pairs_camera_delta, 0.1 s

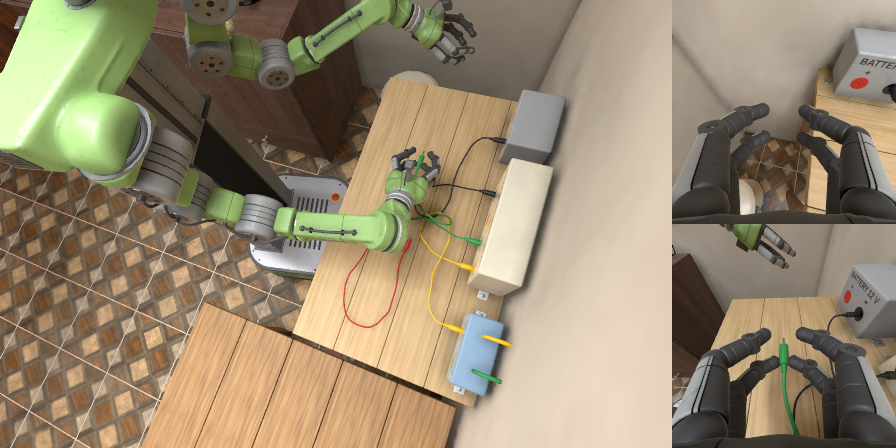R 201 -154 937, 41 -68 61, 91 30 -28, 27, tips 18 -21 147, 18 21 146, -18 12 145, -18 -13 145. L 335 -461 1010, 90 25 35, -16 95 -25, 32, tips 18 23 146, 18 -24 146, -18 -24 147, -18 24 147. Base. Camera 1847, -20 -28 -94

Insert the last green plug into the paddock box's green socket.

R: position x=-2 y=+46 z=-17 rotation rx=+2.5 ry=+3.2 rz=+10.0 grip=+1 index index_x=+0 index_y=+0 index_z=+0 middle middle_x=-1 middle_y=-9 middle_z=-4 ring ring_x=-2 ring_y=+9 ring_z=-4 | L: position x=+0 y=+0 z=+0 rotation rx=+0.0 ry=+0.0 rz=+0.0 thumb thumb_x=+0 thumb_y=+0 thumb_z=+0 index index_x=+0 index_y=+0 index_z=+0 middle middle_x=+0 middle_y=+0 middle_z=+0 ring ring_x=+0 ring_y=+0 ring_z=+0
